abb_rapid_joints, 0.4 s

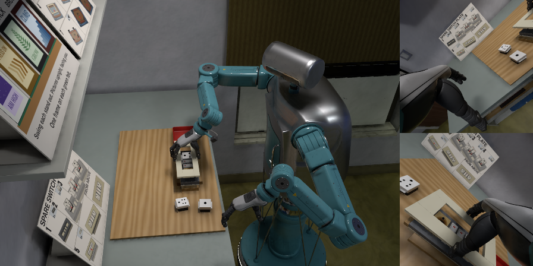R joints 98 19 -95 110 50 -87 94, 503 -18 922, 0 0 -100, 100 -1 0, 86, tips 15 -3 125, 21 98 126, 4 98 126. L joints -16 62 57 138 75 -94 23, 353 418 1011, 0 0 -100, -100 0 0, 96, tips 15 12 123, 21 -106 124, 4 -106 125. Torso joints 255. Base. Camera 594 1279 2048, -9 -79 -61, -99 11 1
T_ROB_R: MoveAbsJ [98.3,18.7,-95.4,109.6,49.6,-87.0,94.3], vmax, fine, tool0;
T_ROB_R: g_MoveTo 86.2;
T_ROB_R: Set_thumb [15.1,-3.2,124.8];
T_ROB_R: Set_index [20.8,97.7,126.0];
T_ROB_R: Set_middle [4.0,98.3,125.5];
T_ROB_L: MoveAbsJ [-15.6,61.6,56.7,138.5,75.2,-93.9,23.3], vmax, fine, tool0;
T_ROB_L: g_MoveTo 96.0;
T_ROB_L: Set_thumb [15.1,12.0,123.1];
T_ROB_L: Set_index [21.2,-105.7,124.2];
T_ROB_L: Set_middle [4.1,-106.2,125.3];
Set_torso [255.3];
Set_base [0.0,0.0,0.0];

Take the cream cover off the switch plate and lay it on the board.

T_ROB_R: MoveAbsJ [98.8,15.5,-95.1,90.4,52.2,-77.1,81.5], vmax, fine, tool0;
T_ROB_R: g_MoveTo 71.3;
T_ROB_R: Set_thumb [16.2,29.8,124.8];
T_ROB_R: Set_index [20.2,76.2,127.6];
T_ROB_R: Set_middle [4.1,87.1,125.6];
T_ROB_L: MoveAbsJ [-15.5,61.7,56.9,138.5,75.3,-94.0,23.4], vmax, fine, tool0;
Set_base [-0.1,-0.2,0.0];
